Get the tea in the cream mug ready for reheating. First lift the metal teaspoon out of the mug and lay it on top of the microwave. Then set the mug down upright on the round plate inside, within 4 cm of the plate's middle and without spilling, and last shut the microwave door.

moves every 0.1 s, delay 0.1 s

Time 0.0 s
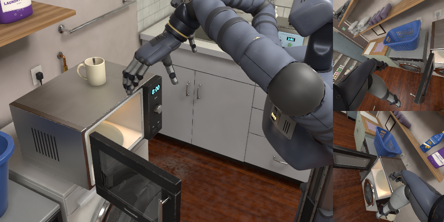C533 R512642562500600500404500473096t515488623i521606624m504606625r487607622l472604602e594621617 L493617458500600500596500527096t515512623i521394624m504394625r487393622l472396602e560587397

hold
Rm500498500
Ri498500500m500481499r500489501l500498501
Ri496500500m500456485r500458494l502476507
Ri495500500m502446462r502437467l506446496
Rm502461457r503452448l507440467
Ri498500500m502484471l505464455
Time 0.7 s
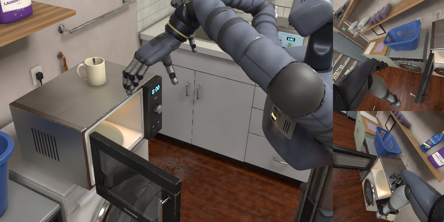C533 R512642562500600500404500473075t515488623i516605624m505551597r489548600l476560604e594621617 L493617458500600500596500527096t515512623i521394624m504394625r487393622l472396602e560587397

Rl501491467
Rm500499494l500501486
Rt500501500i500499500m500500495r500500495l500501495
R497500501500502500500t500509501i500491501l500501497
R492501503501504501500t500514501i500488501
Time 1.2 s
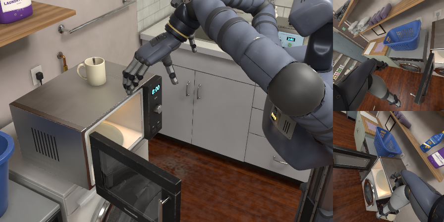C533 R512642562500600500404500474069t515489623i515604624m506543575r490540568l479539561e594621617 L493617458500600500596500527096t515512623i521394624m504394625r487393622l472396602e560587397

R484503505502508502500t500515501i500485501
R475504508503513503500t500513500i500486500
R468505511503516504500t500513500i500487500
R465506512503517504500t500513500i500488500
R464506512504518504500t500512500i500488500
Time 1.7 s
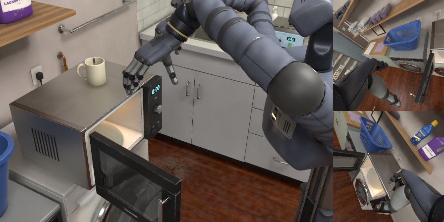C533 R500644567496600504400496495035t515512624i515581625m506543574r490540566l478539560e587618617 L493617458500600500596500527096t515512623i521394624m504394625r487393622l472396602e560587397

R464505512504518504500t500510500i500489500
R466505511504517504500t500508500i500495500
R468504510504515504500t500502500i500497500e462511497
R470504511504515504500i499500500e473493493
R468504512504517504500t500504499i500494499l501500499e482466485
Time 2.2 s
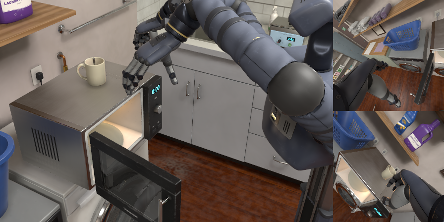C533 R481647573492599513404489525018t515524624i516569625m506543574r490540566l478539560e567620616 L493617458500600500596500527096t515512623i521394624m504394625r487393622l472396602e560586397

R464503511504517505500t500501500i500499500l501500500e479455477
R462502509504517505500t500506499i500495499r500500499l500500499e473459473
R460501509504518505500t500500501i500502500r500501500l500500501
R458501508504518504500t500499500
R456501507504518504500
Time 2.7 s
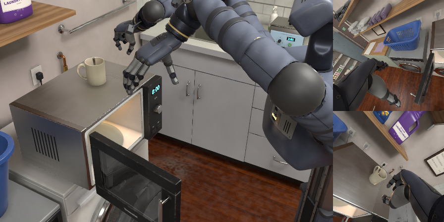C533 R461648579491597523419480554013t515527624i515567625m506543574r490540566l479539560e554600603 L494617458500600500596500527096t515512623i521394624m504394625r487393622l472396602e560586397

R455499505504518505500t500499500
R456498503504517505500
R457501503504516505500e456507462
R462506504503514504500e460519471
R477512506502509502500e476517485
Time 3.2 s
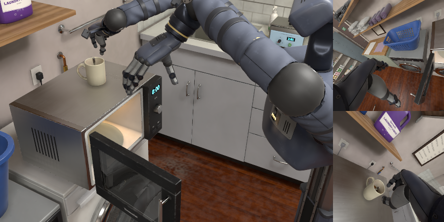C533 R437649582493594532441470575016t515525624i516568625m506543574r490541566l479539560e530595581 L493617457500600500596500527096t515512623i521394624m504394625r487393622l472396602e560587397

R492513507
R500507505
hold
hold
hold
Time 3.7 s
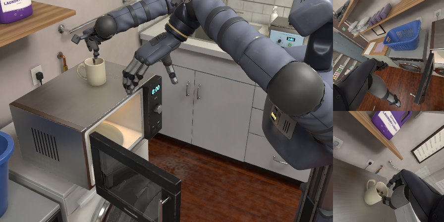C533 R433653584494594534446468578016t515525624i516568625m506543574r490541566l479539560e524600577 L493617458500600500596500527096t515512623i521394624m504394625r487393622l472396602e560587397

hold
hold
R500500501
R500500501
hold
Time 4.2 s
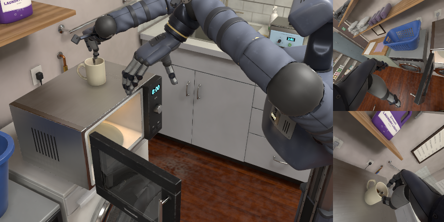C533 R433653584494594534446468578016t515525624i516568625m506543574r490541566l479539560e524600577 L493617458500600500596500527096t515512623i521394624m504394625r487393622l472396602e560587397

hold
L500500499
hold
R500502502
R500506504
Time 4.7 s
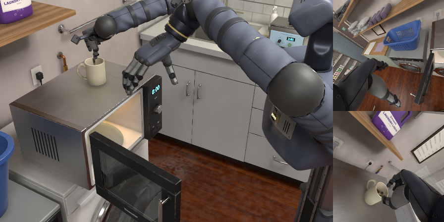C533 R432654584494594534446468578016t515525624i516568625m506543574r490541566l479539560e524600577 L493617458500600500596500527096t515512623i521394624m504394625r487393622l472396602e560587397

R500512508
R499517510501500501500
R498518509
R498516507t500501500i499501500
R499511504t500505500i499497500
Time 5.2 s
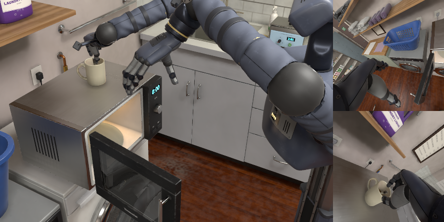C533 R432661588493594535446467578016t515525624i516568625m506543574r490541566l479539560e523603579 L493617458500600500596500527096t515512623i521394624m504394625r487393622l472396602e560587397

R500507502t500505500
R501503501t500505500i500496500
Rt500504500i501496500
Rt500504500i501496500
Rt500504500i500496500
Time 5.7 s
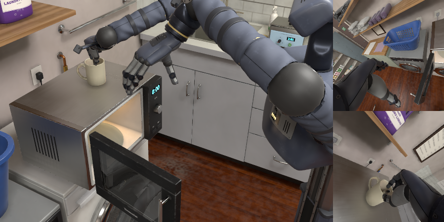C533 R432664589493594535446467578007t515532624i516564625m506543574r490541566l479539560e522604579 L493617458500600500596500527096t515512623i521394624m504394625r487393622l472396602e560587397

Rt500504500i500496500
Rt500504500i500496500
Rt499504500i500496500
Rt499505500i500496500
Rt500505500i501496500
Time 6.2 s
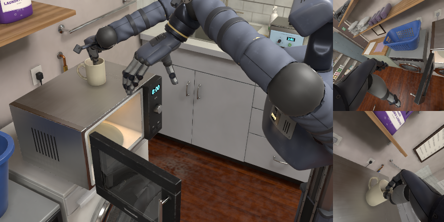C533 R432664589493594535446467578000t515538625i516558625m506543574r490541566l479539560e522604579 L493617458500600500596500527096t515512623i521394624m504394625r487393622l472396602e560587397

Rt500504500i500495500
Rt500502500i500496500
R501499500t501506498i501495498r500500499l500500499
Rt502512495i502491495m500500497r500500497l500500497
Rt502516493i502487494l501500497
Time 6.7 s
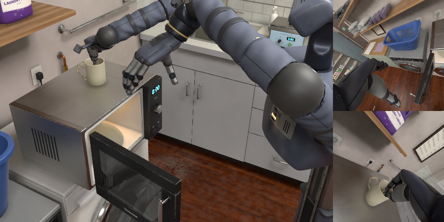C533 R432664589493594535446467578000t515541625i516555626m506543574r490541566l479539559e522604579 L493617458500600500596500527096t515512623i521394624m504394625r487393622l472396602e560587397

Rm500500497r500500497
Rt501513495m500500497r500500497l501501498
Rm500500497l500500498
R500497500m500500497r500500497l500500498
R500493500t502513495m500500497l500500498
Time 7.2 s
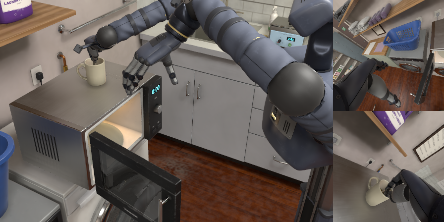C533 R432664589493594535446467578000t514543624i516555625m506544569r490541561l479540555e523604579 L493617458500600500596500527096t515512623i521394624m504394625r487393622l472396602e560587397

R500483499m500500497r500500497l500501498
R501474499
R501464499m500500497r499501498l500501498
R501459500
R500458500
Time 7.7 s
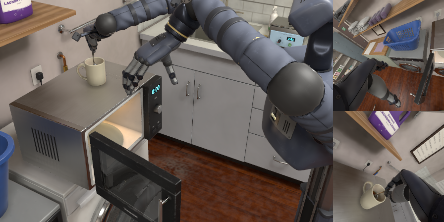C533 R432650589493594535446467578000t514543624i516555625m506544564r490541557l479541552e525601579 L493617458500600500596500527096t515512623i521394624m504394625r487393622l472396602e560587397

R500463499t503513495m500501499r500501499l500501499
R500473500
R500484500
R500493500
hold
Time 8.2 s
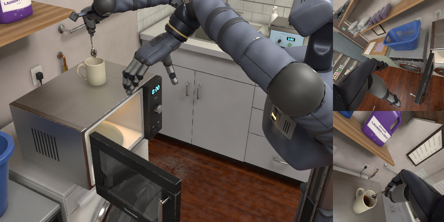C533 R432636589493594534446467578000t515543624i516555625m506545563r490542556l478542551e527596577 L493617458500600500596500527096t515512623i521394624m504394625r487393622l472396602e560587397

hold
R500500501
R499500506499500502500
R498501514497501505500
R495501526495503510500
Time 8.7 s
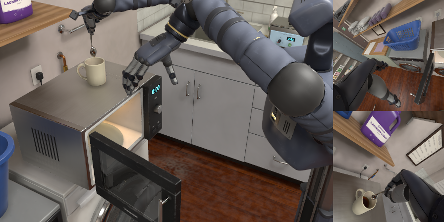C533 R431636591491594533447467578000t515543624i516555625m506545563r490542556l478542551e527596578 L493617457500600500596500527096t515512623i521394624m504394625r487393622l472396602e560587397

R494504538493504513500
R493510544492504515500
R492518545491504517500
R492528543492505517500
R493536540492505515500
